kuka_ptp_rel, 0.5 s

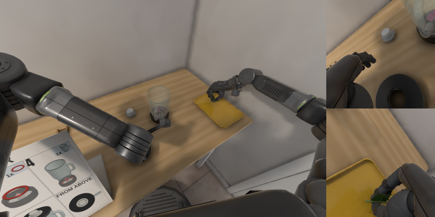R joints 62 65 -68 81 97 -51 -37, 527 -388 37, 5 -5 -100, 73 68 0, 2, tips 15 35 123, 23 46 124, 6 58 124, -10 41 57, -21 41 52. L joints 101 14 -112 135 63 -100 147, 309 58 81, 0 0 -100, -91 -42 0, 96, tips 15 28 113, 21 -122 114, 4 -122 115, -13 -122 111, -28 -117 92. Torso joints 354. Base. Head -10 49. Camera 73 -16 543, 64 -11 -76, -17 -99 0

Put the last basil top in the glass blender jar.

R: PTP_REL {A1 13.39, A2 1.71, A3 1.36, A4 4.85, A5 -1.67, A6 -12.93, A7 12.53}
R: GRIP(0.0)
R: SET_thumb({thumb_x 0.4, thumb_y 1.2, thumb_z -0.4})
R: SET_index({index_x 0.1, index_y -0.8, index_z -1.0})
R: SET_middle({middle_x 0.0, middle_y -1.4, middle_z -0.3})
R: SET_ring({ring_x -0.5, ring_y 1.0, ring_z -0.9})
R: SET_little({little_x -0.5, little_y 1.1, little_z -1.0})
L: PTP_REL {A1 -0.06, A2 0.01, A3 -0.09, A4 -0.04, A5 -0.10, A6 0.06, A7 -0.02}
L: GRIP(95.5)
